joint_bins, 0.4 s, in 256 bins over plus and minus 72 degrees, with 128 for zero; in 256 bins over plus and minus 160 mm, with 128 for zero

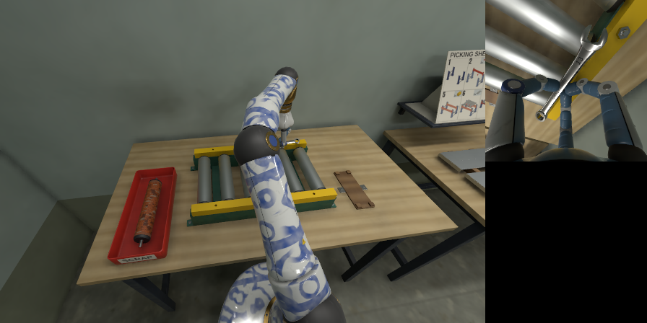R joints -21 51 -64 63 42 89 -32, 609 -90 123, -2 -3 -100, 100 0 -2, 6, tips 0 -19 134, 6 3 132, -6 3 131. Torso joints 412. Base. Camera 21 139 619, 71 -10 -70, -14 -99 0

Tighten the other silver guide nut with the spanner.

141 138 132 101 133 137 136 0 128 128 128 128 128 128 128 128 128 126 128 128 128
